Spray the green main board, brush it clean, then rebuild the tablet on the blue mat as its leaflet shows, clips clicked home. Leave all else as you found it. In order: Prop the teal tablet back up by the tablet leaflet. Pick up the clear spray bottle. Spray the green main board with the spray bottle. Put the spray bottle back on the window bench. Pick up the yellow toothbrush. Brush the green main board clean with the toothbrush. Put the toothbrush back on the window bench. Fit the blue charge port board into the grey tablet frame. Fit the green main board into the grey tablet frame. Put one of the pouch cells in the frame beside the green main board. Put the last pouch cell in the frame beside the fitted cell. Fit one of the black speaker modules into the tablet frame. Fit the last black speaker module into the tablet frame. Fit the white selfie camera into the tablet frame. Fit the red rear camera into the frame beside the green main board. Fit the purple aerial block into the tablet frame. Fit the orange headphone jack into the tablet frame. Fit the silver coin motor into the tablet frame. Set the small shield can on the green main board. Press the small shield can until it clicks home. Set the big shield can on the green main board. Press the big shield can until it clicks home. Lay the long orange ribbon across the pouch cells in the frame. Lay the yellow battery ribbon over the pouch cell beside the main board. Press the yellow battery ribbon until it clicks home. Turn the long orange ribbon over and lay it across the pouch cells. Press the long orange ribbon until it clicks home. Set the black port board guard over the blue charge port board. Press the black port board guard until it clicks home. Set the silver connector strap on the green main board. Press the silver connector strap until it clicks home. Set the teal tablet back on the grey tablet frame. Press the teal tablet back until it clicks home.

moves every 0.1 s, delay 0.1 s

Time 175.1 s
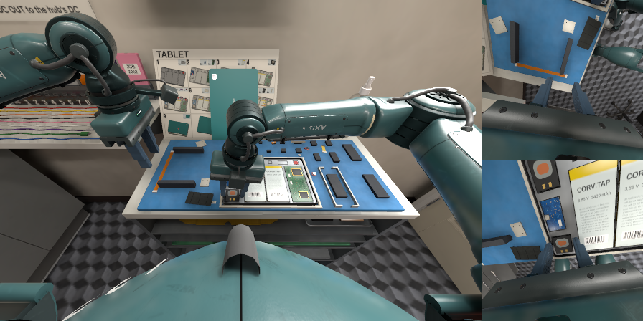C546 R494592308487599500599513501039e578537311 L449567316499600500504500400039e384529282 E500546

R525480517500500498494 L509493510501466505500e516487514
R539484528499500497500 L511496511501461506500e518479513
R549488535500500497495 L511498511502460506500e519478512
R554492537500500496500 L511500512503460507500e520483513
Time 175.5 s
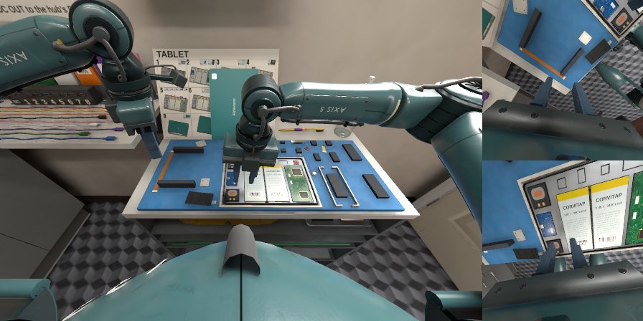C546 R504584315489599500599511501028e586533308 L452564319492600498548502412039e390523288 E500546

R554496537500500496497 L511502512504460507500e521488514
R553499538500500496500 L511503512505460507500e521486512
R554502538500500496500 L511503511506460507500e522481509
R553505537500500496500 L511504511507460507500e523483509
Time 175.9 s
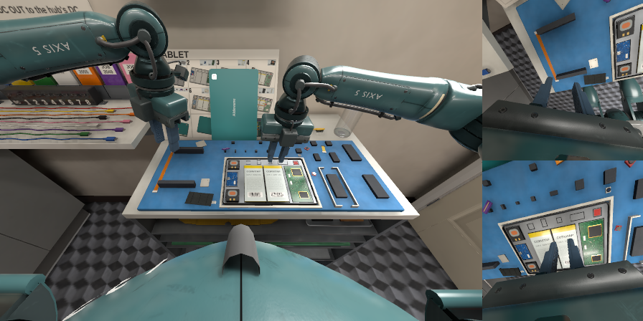C546 R527582332494600500600506501020e599533301 L457565324483598496588513454039e399516293 E500546

R550508535501500496500 L511506512508460507500
R537511527501500496500 L511508513509460508500
R523513517 L511509512509461508500
R510509507 L510512511510462508500
